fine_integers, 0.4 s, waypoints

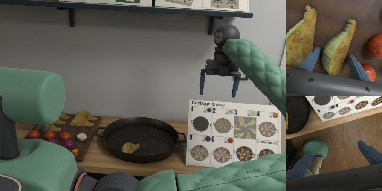R 529 -546 380, 0 0 -100, 0 -100 0, 110. L 765 262 30, 0 0 -100, -100 -9 0, 67. Camera -409 -330 705, 93 6 -36, 9 -99 5
52859,-54618,38006,-31410,0,26,11000,76542,26206,3001,-23170,21215,-8,6663

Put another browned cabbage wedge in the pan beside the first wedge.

52878,-54623,37982,-31418,1,19,11000,76505,26141,2784,-23186,21229,23,4556
